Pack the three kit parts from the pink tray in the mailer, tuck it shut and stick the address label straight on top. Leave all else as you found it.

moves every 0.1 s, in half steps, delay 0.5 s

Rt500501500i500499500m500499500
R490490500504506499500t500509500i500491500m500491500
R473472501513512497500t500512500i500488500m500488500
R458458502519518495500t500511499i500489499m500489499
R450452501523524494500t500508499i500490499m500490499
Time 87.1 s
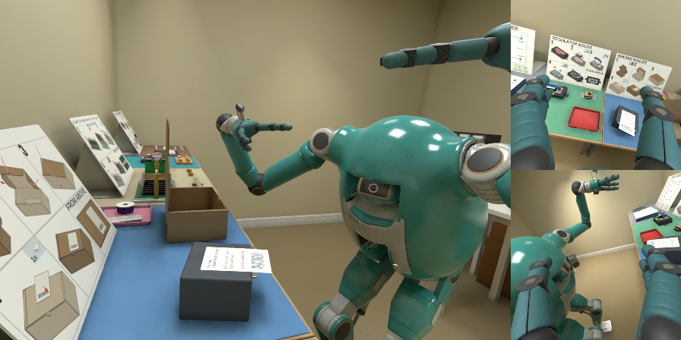C512 R510515448557507418422533447126t500425646i512574647m488574647e511572524 L545485316410529467461484591126t500575645i512426647m488426647e636528310

R447448501523526494500t500506500i500489500m500489500
R448446503523526494500t500506500i500488500m500488500
R447446501523526494500t500506500i500488500m500488500
R447446501523526494500t500507500i500488500m500488500
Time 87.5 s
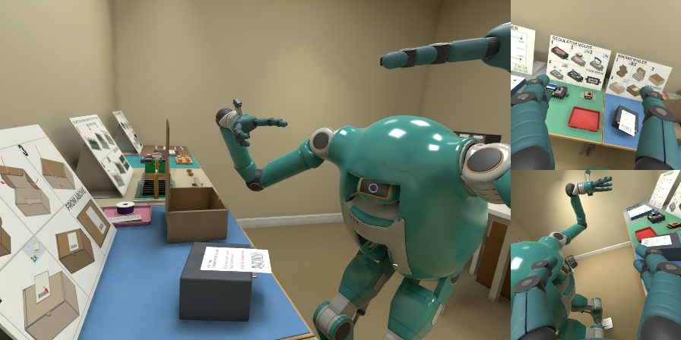C512 R506511448553511416419537454111t500435646i512563647m488563647e508568526 L545485316410529467461484591126t500575645i512426647m488426647e636528310

R447448501523526494500t500508500i500488500m500488500
R447448501523526494500t500509500i500495500m500495500
R449450500523524494500t500509500i500495500m500495500
R453452499522522495500t500509500
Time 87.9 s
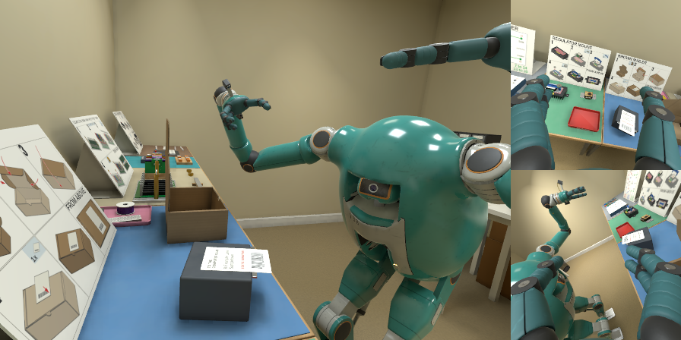C512 R496502448539523411415546475092t500443646i512552647m488552647e501550532 L545485316410529467461484591126t500575645i512426647m488426647e636528310

R467466501515518496500t500499500i500499500m500499500
R486486501t500505499i500493499m500493499
R496498501t500504500i500499500m500499500
Rt500505500
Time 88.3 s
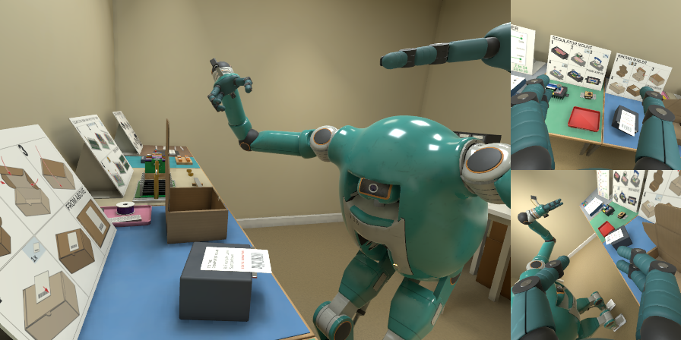C512 R483489448522540411415553503068t500453646i512539647m488539647e498529536 L545485316410529467461484591126t500575645i512426647m488426647e636528310

hold
B500499501
B499496503
B498492506
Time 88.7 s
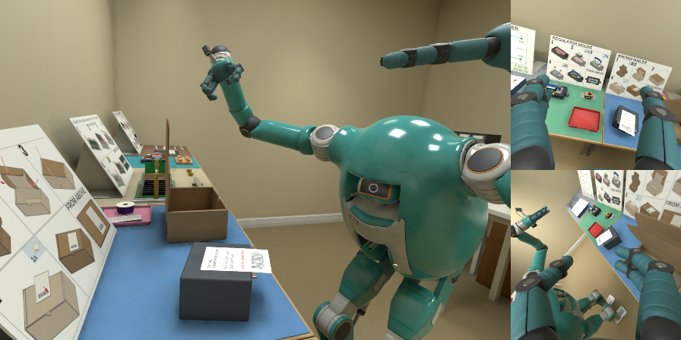C512 R477483449514547413418554516058t500459645i512534646m488534646e498515535 L545485316410529467461484591126t500575645i512426647m488426647e636528310

B498488508
B498485511
B497481514
B496478516
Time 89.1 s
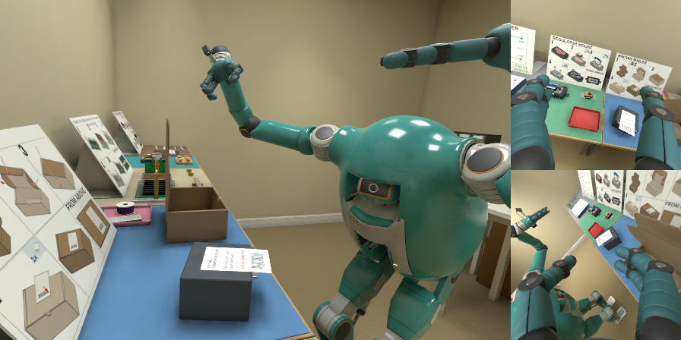C512 R477483449514547413417554516056t500462645i512535647m488535647e498515535 L546485316410529467461484591126t500575645i512426647m488426647e636528310

B495474518
B495471520
B495469523
B495467524
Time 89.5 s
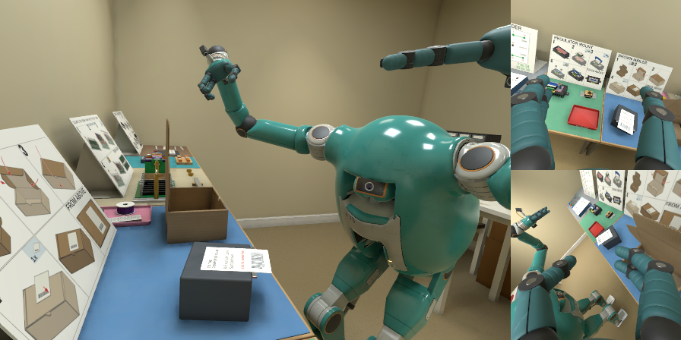C512 R475483450517547413417554514056t500462645i512535647m488535647e494515537 L547485320411529464459484590126t500575645i512426647m488426647e638528315

B494466525
B494464526
B494463527
B494462528
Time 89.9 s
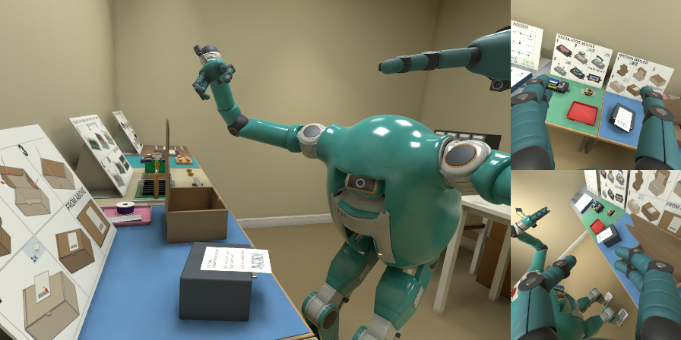C512 R471483453521547415416554509056t500462645i512535647m488535647e486515540 L551485327413529459453484587126t500575645i512426647m488426647e641528327

B493461528
B493461528
B494462528
B494463527
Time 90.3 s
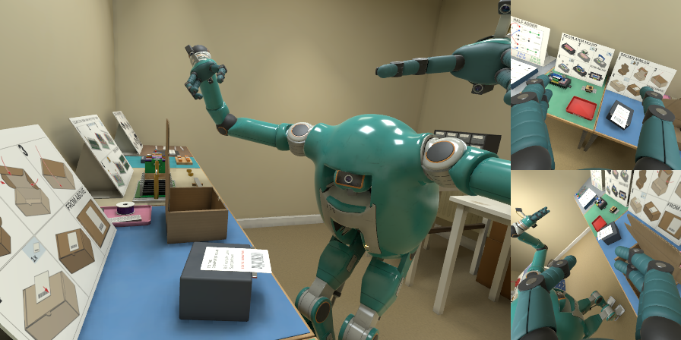C512 R466483456528547416416554502056t500462645i512535647m488535647e473515544 L555485337417529452447484583126t500575645i512426647m488426647e645528343

B494464526
B494466525
B495468523
B495470521
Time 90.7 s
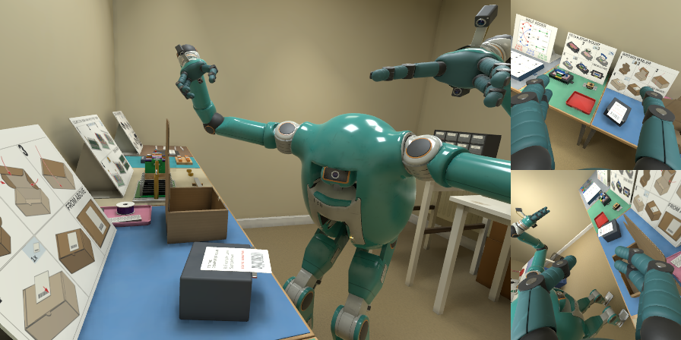C512 R460483458534547419416554496056t500462645i512535647m488535647e460515547 L558485346421529446441484579126t500575645i512426647m488426647e647528362

B495473519
B496476518
B497479516
B497483513
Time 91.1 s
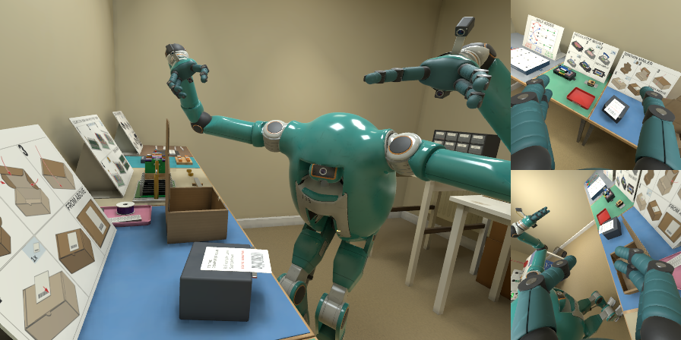C512 R453483461541547422417554488056t500462645i512535647m488535647e446515549 L560485358426529439434484573126t500575645i512426647m488426647e648528379

B497487510
B498490507
B499494504
hold
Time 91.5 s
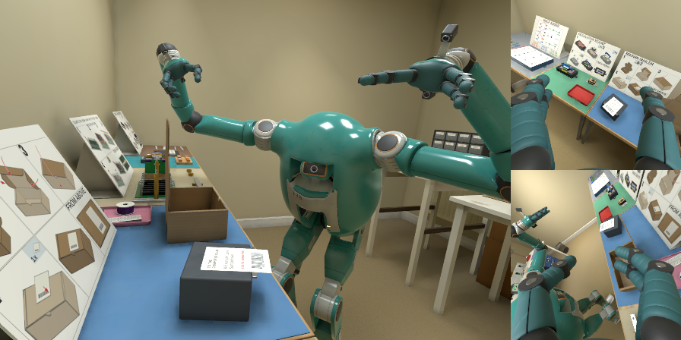C512 R448483462546547425418554484056t500462645i512535647m488535647e436515550 L561485366429529435430484569126t500575645i512426647m488426647e648528393

hold
hold
hold
hold
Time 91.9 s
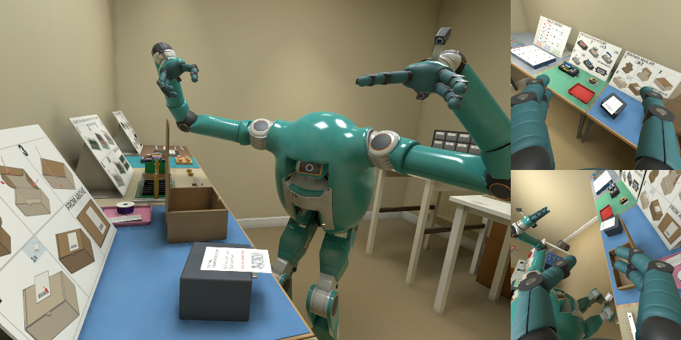C512 R446483463548547426418554481056t500462645i512535647m488535647e431515550 L562485369431529433428484567126t500575645i512426647m488426647e648528400

hold
hold
R483514491506506501500
R464532483512514503500
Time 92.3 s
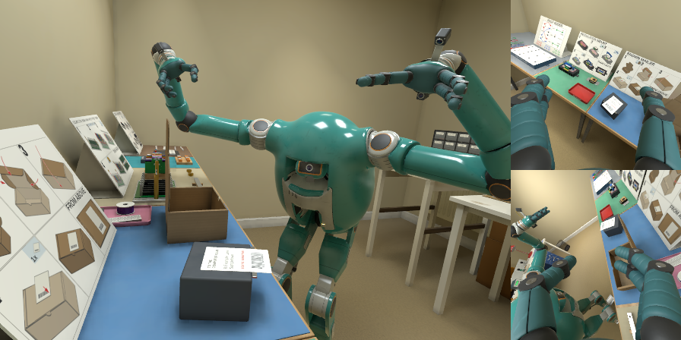C512 R446483462548547426418554481056t500462645i512535647m488535647e430515550 L562485369431529433428484567126t500575645i512426647m488426647e647528400

R447544475519520505500
R438550470524522504500
R437554466525524503500
R441560465525526506500
R444564468525526506500
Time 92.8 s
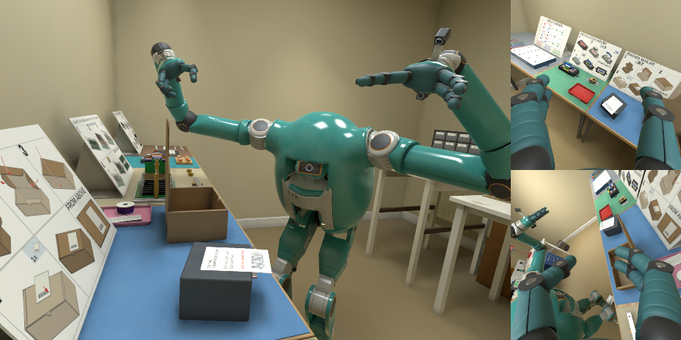C512 R445485462547548426418554484056t500462645i512535647m488535647e430515550 L562485369431529433428484567126t500575645i512426647m488426647e647528400

R448568470525526506500
R451572470525526506500
R452574472525526506500
R453574476525526506500
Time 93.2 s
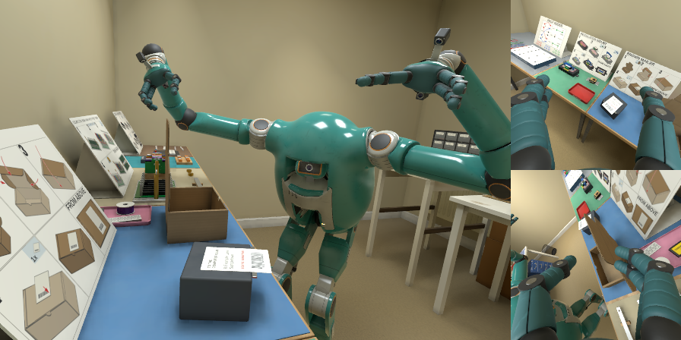C512 R432495455534562429415553506056t500462645i512535647m488535647e430513547 L562485369431529433428484567126t500575645i512426647m488426647e647528400

R454576478525524506500
R456578476525524506500
R456580476525526506500
R455578479523526507500
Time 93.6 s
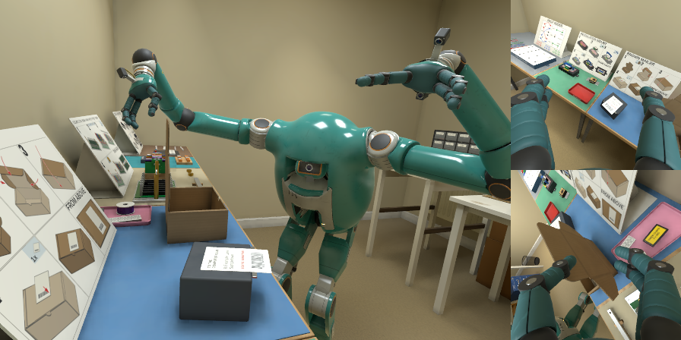C512 R420511449518576437417546532056t500462645i512535647m488535647e429513541 L562485369431529433428484567126t500575645i512426647m488426647e647528400

R457580481523524507500
R458580480525524506500
R457582478525526506500
R458582480525526506500
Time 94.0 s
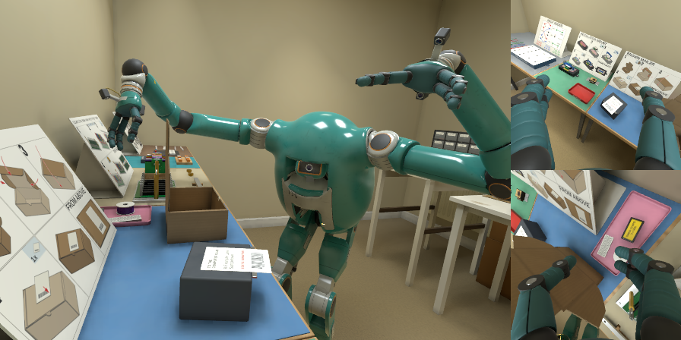C512 R409528444505587451424535554056t500462645i512535647m488535647e429515533 L562485369431529433428484567126t500575645i512426647m488426647e647528400

R459582481523524507500
R468570485519520505500
R477554487515516503500
R488530494510510503500
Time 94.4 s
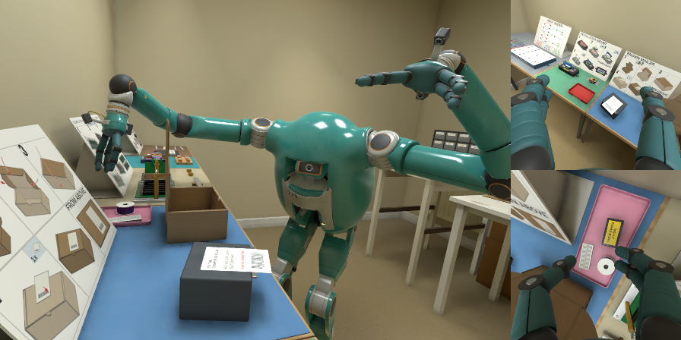C512 R399545440494594468435520573056t500462645i512535647m488535647e430519522 L562485369431529433428484567126t500575645i512426647m488426647e647528400

R496512498504504502500
hold
hold
hold
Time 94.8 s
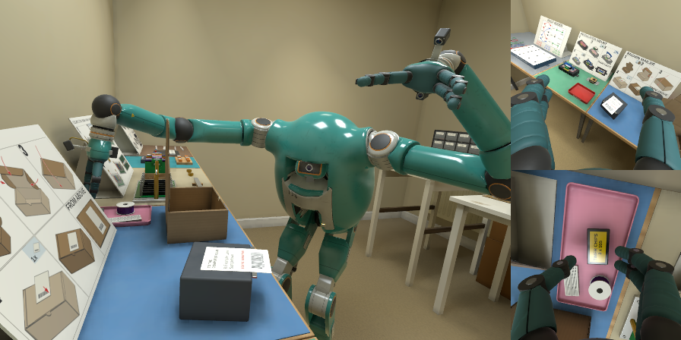C512 R391563436487598487449505586056t500462645i512535647m488535647e435522507 L562485369431529433428484567126t500575645i512426647m488426647e647528400

hold
R500504500
R502510499
R503512500500502500500
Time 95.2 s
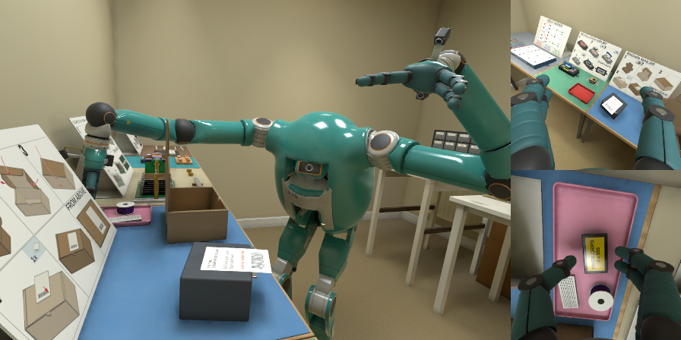C512 R389567435485599492453500588056t500462645i512535647m488535647e437522503 L562485369431529433428484567126t500575645i512426647m488426647e647528400

R503512500
R500510500
R500512500
R501512502
R503512500
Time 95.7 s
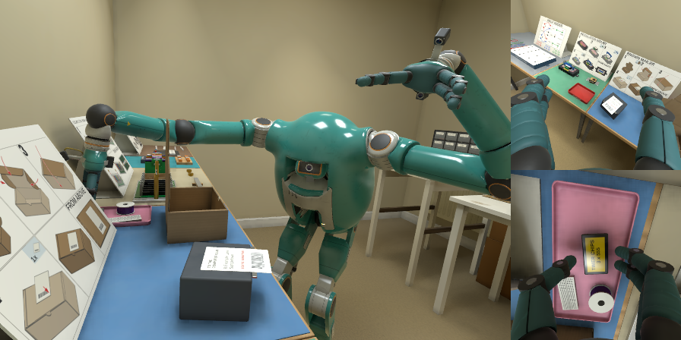C512 R389568435485599492453500588056t500462645i512535647m488535647e436523503 L562485369431529433428484567126t500575645i512426647m488426647e647528400

R500510500
R500512500
R500512500
R500512500
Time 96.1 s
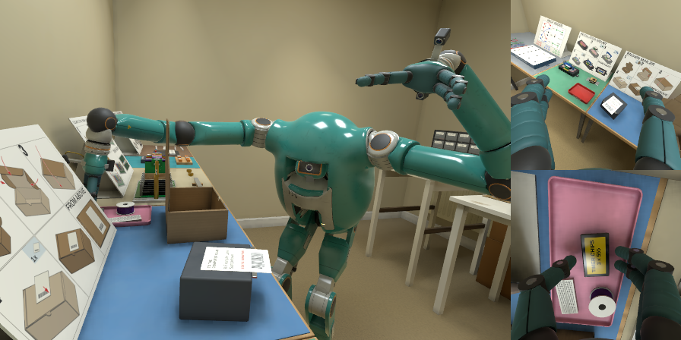C512 R389571435485599492453500589056t500462645i512535647m488535647e436524503 L562485369431529433428484567126t500575645i512426647m488426647e647528400

R500512500
R500512500
R500510500
R500500500
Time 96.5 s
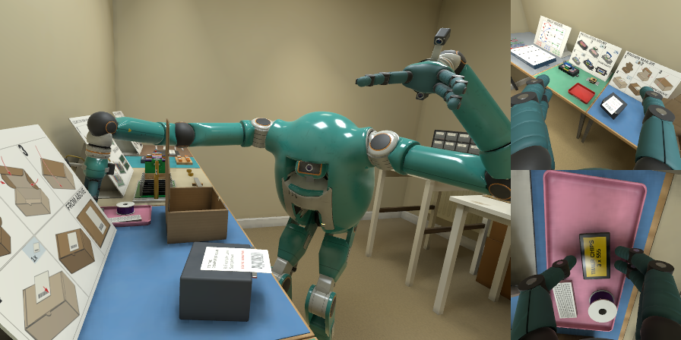C512 R389573436485599492453500589056t500462645i512535647m488535647e436525504 L562485369431529433428484567126t500575645i512426647m488426647e647528400

hold
hold
hold
hold
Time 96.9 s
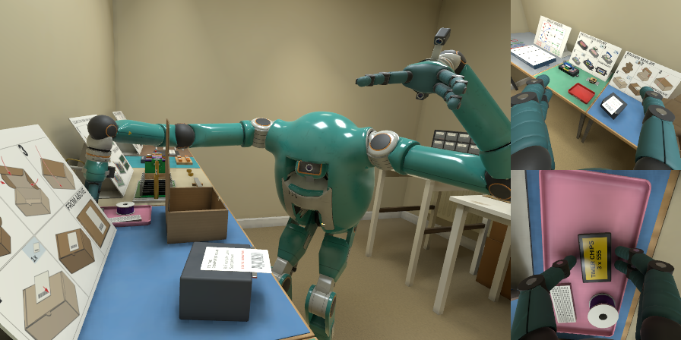C512 R389575436485598492454500589056t500462645i512535647m488535646e436527504 L562485369431529433428484567126t500575645i512426647m488426647e647528400

hold
Rt500504500i500496500m500496500
Rt500512500i500488500m500488500
Rt500512500i500488500m500488500
Rt500502500i500499500m500498500
Rt500504498i500498499m500498499
Rt500509497i500494498m500495498
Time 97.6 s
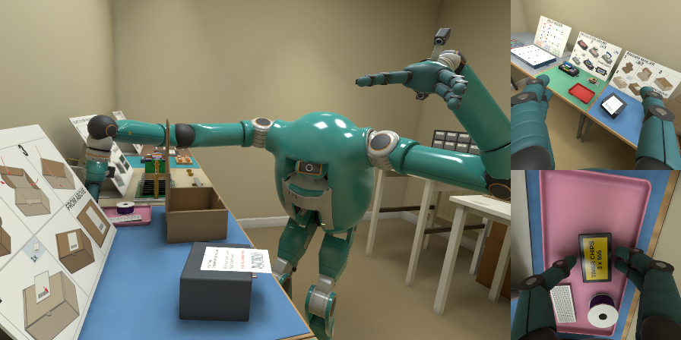C512 R389575435485599492453500589056t500462645i512535647m488536646e436526504 L562485369431529433428484567126t500575645i512426647m488426647e647528400

Rt500511497i500492498m500493498
Rt500509498i500492498
Rt500510498i500491498m500492499
hold
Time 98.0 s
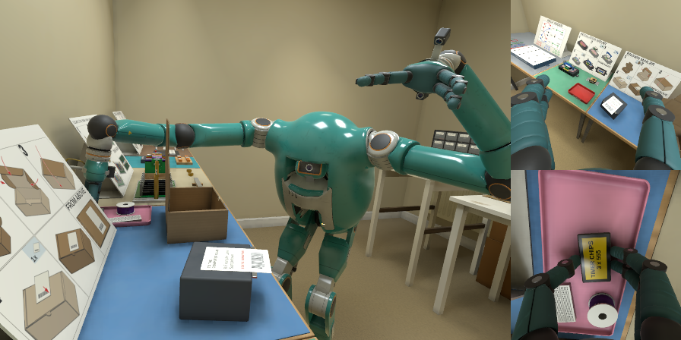C512 R389575436485599492454500589041t500470646i512528647m488528647e436526504 L562485369431529433428484567126t500575645i512426647m488426647e647528400

hold
R502472503
R505442506
R509414511
R514400517500498500500
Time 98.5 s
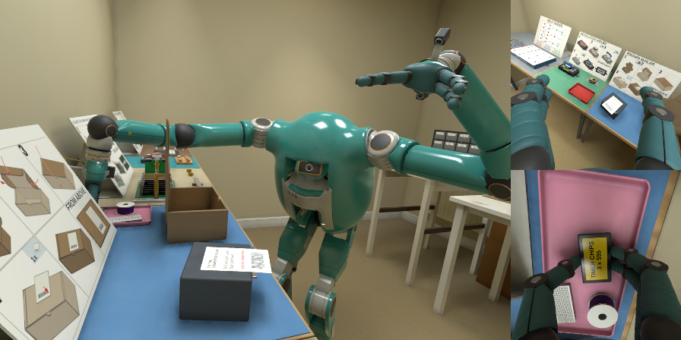C512 R389575436485599492453500589040t500471645i512528646m488528646e436527504 L562485369431529433428484567126t500575645i512426647m488426647e647528400

R520396525500494500500
R529400533500492500500
R538408544500490500500
R544414549500488500500e487458554
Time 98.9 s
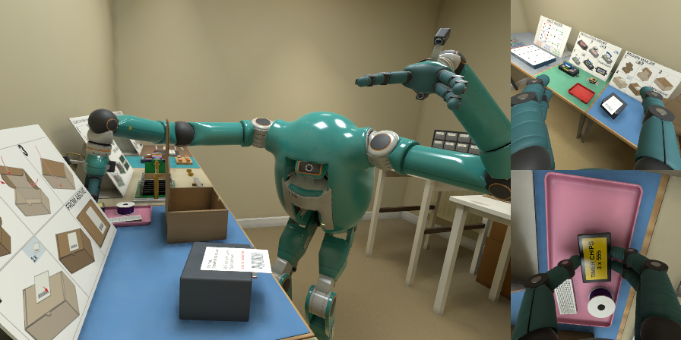C512 R390569436485599492454500589040t500471645i512528646m488528647e436524505 L562485369431529433428484567126t500575645i512426647m488426647e647528400

R552422556502488499500e491446566 Le500500500
R559430561502488499500e495440571
R565440563502488499500e500448577
R571446564500488497500e503460574
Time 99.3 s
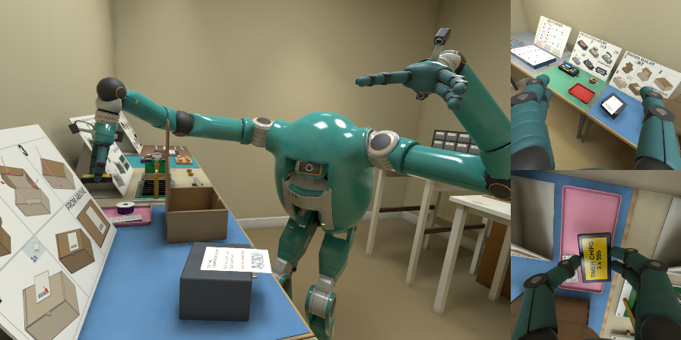C512 R394547442485598491450500587040t500471645i512528646m488528647e433515511 L562485369431529433428484567126t500575645i512426647m488426647e647528400

R575456563500486497500e504472566
R581464561500486497500
R589470554500488497500
R596480546502488499500
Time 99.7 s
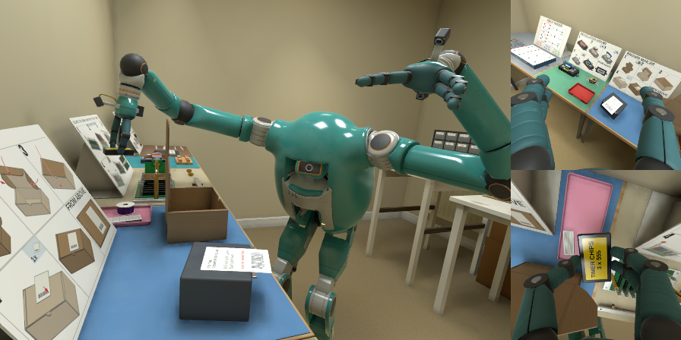C512 R405530453485598490443499582040t500471645i512528646m488528647e431504525 L562485369431529433428484567126t500575645i512426647m488426647e647528400

R598496530502486499500
R596510511500486497500
R587524487500488497500
R578538466500488497500
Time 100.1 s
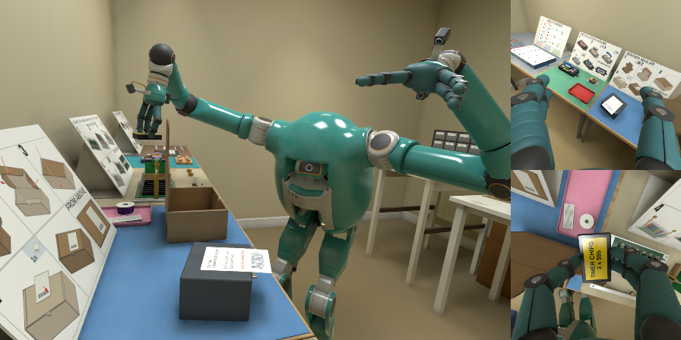C512 R422520467486598488435500576040t500471645i512528646m488528647e432497540 L562485369431529433428484567126t500575645i512426647m488426647e647528400

R567554446500488497500e495510443
R553564432500488497500
R540568425499486498500
R529572424499486498500
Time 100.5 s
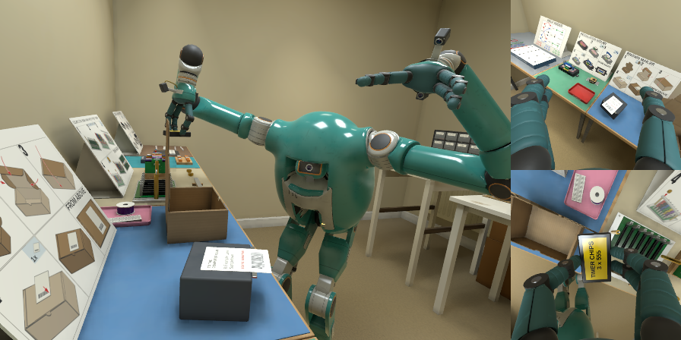C512 R443518474487598487428499569040t500471645i512528646m488528647e433496545 L562485369431529433428484567126t500575645i512426647m488426647e647528400

R520578425500488500500
R515576429500490500500
R509566444
R504554463497496500500
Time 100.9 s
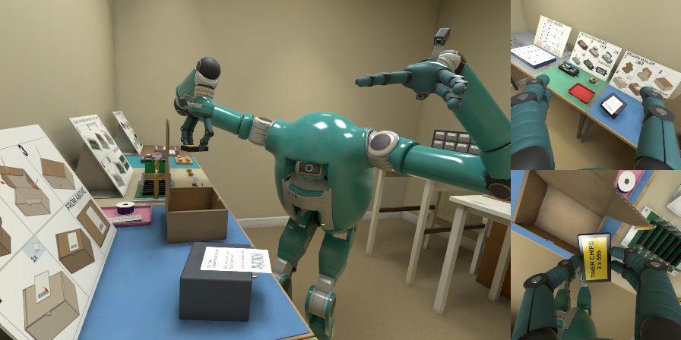C512 R456527466488598487423499563040t500471645i512528646m488528647e432498533 L562485369431529433428484567126t500575645i512426647m488426647e647528400

R501532482
R499512493
hold
R500502500
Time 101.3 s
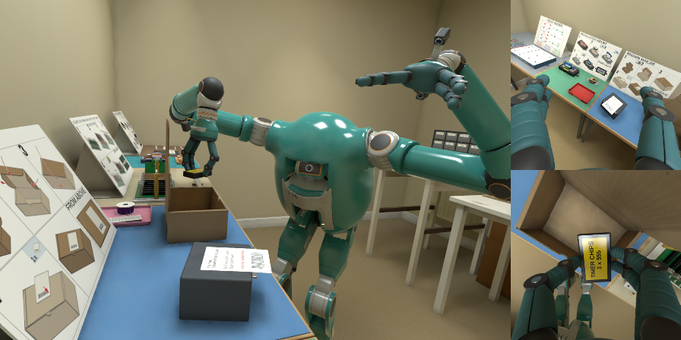C512 R462544449490599486417499556040t500471645i512528646m488528647e432506518 L562485369431529433428484567126t500575645i512426647m488426647e647528400

hold
hold
R492518499
R484542500
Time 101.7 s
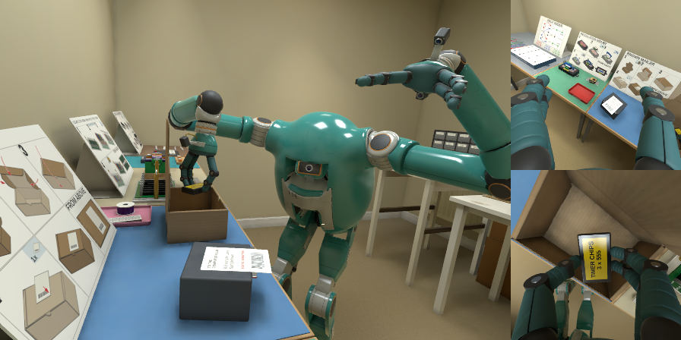C512 R462553442490598485416500554040t500471645i512528646m488528647e433510515 L562485369431529433428484567126t500575645i512426647m488426647e647528400

R487564500e496522508
R494572499500498500500e498522504
R500566500
R501552502
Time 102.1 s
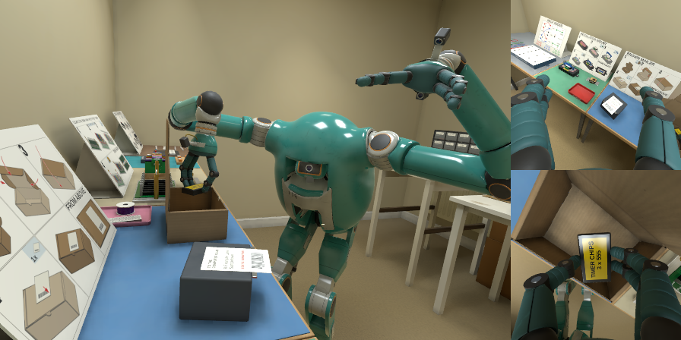C512 R463554442490598485416500554040t500471645i512528646m488528647e433510515 L562485369431529433428484567126t500575645i512426647m488426647e647528400

R501536502
R500524500t500508499i500494499m500494499
R502512499t500503500i500498500m500498500
Rt500499500i500501500m500501500
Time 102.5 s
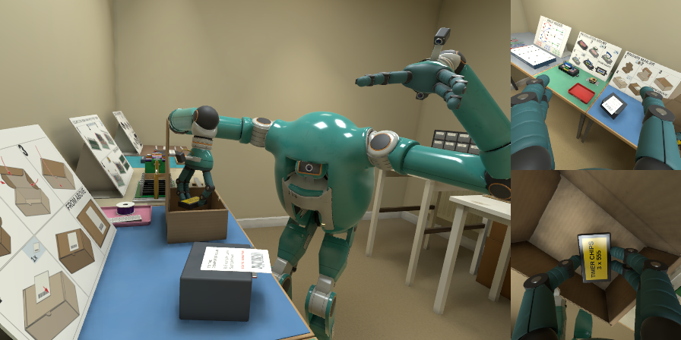C512 R460566442490598485416500554040t500471645i512528646m488528647e432515516 L562485369431529433428484567126t500575645i512426647m488426647e647528400

Rt500498500i500502500m500502500
Rt500497500i500503500m500503500
Rt500497500i500504500m500504500
hold
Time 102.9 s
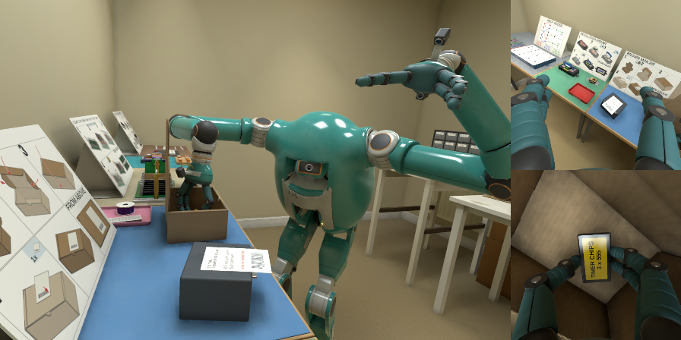C512 R460575442490598485415500553040t500471645i512528646m488528647e432519517 L562485369431529433428484567126t500575645i512426647m488426647e647528400

Rt500498500
R500488503500498500500t500494500i500506500m500506500
R501462504497494500500t500494500i500506500m500506500
R502436512496490501500
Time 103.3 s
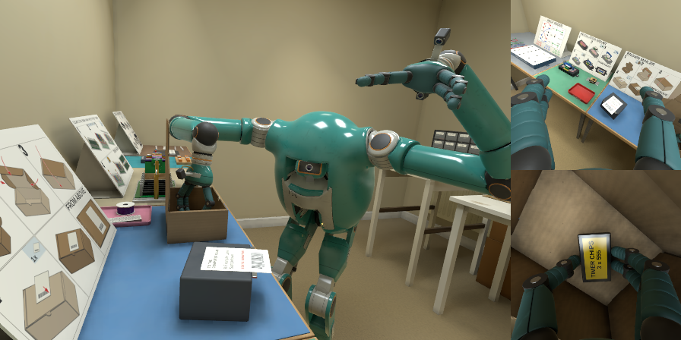C512 R460575442490598485415500553045t500468646i512530647m488530647e432519516 L562485369431529433428484567126t500575645i512426647m488426647e647528400

R505412522493486501500
R505402535493482501500
R502400544493480501500
R497404551493482501500
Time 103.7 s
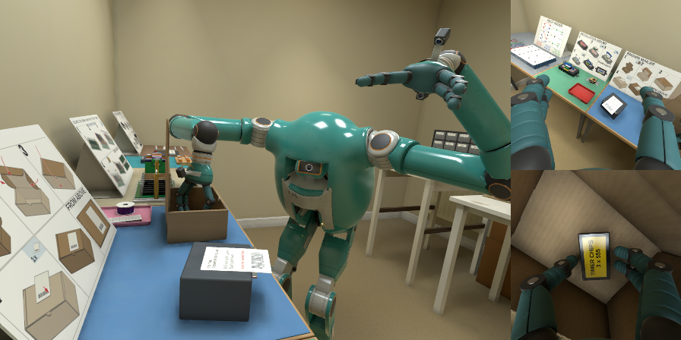C512 R460573442491598485415500552055t500463646i512536647m488536647e432519517 L562485369431529433428484567126t500575645i512426647m488426647e647528400

R491406556493482501500
R482410561493482501500
R470416562493482501500
R456422560493482501500
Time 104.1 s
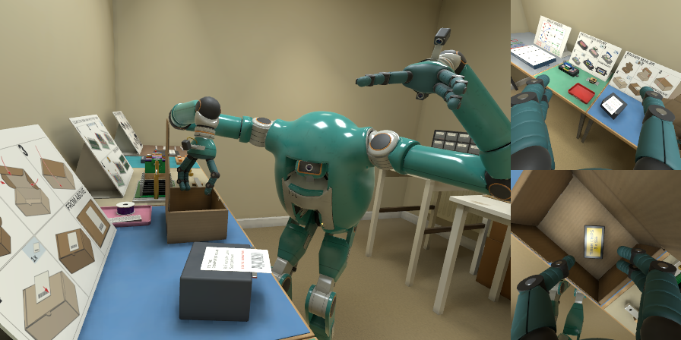C512 R461554448492597478409502542061t500460646i512539647m488539647e431511523 L562485369431529433428484567126t500575645i512426647m488426647e647528400

R440430556493482501500
R424442545493482501500
R409458534491480502500
R398476520491480502500
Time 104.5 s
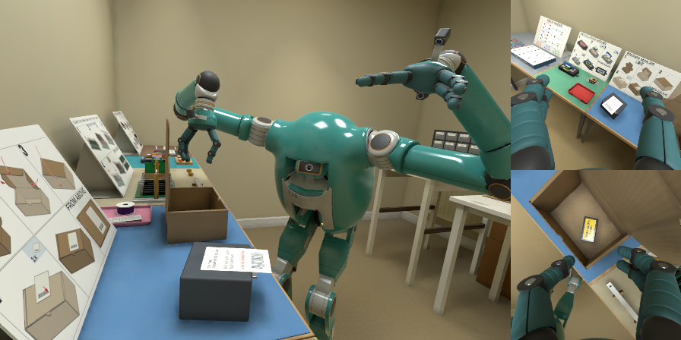C512 R458534460495596471404503529061t500460646i512539647m488539647e431502539 L562485369431529433428484567126t500575645i512426647m488426647e647528400

R394496502493482501500
R396520485494482502500
R405542471492480503500
R419560462491480502500e490514477
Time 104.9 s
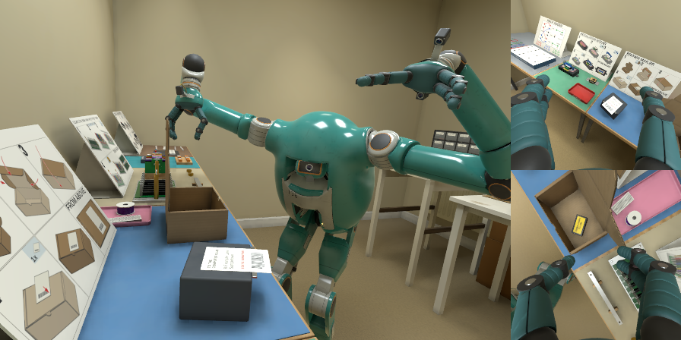C512 R445519471499594465401504515061t500460646i512539647m488539647e435497557 L562485369431529433428484567126t500575645i512426647m488426647e647528400

R436576459491482502500e489518476
R452584456490482503500
R468596456490482503500
R482600458491482502500
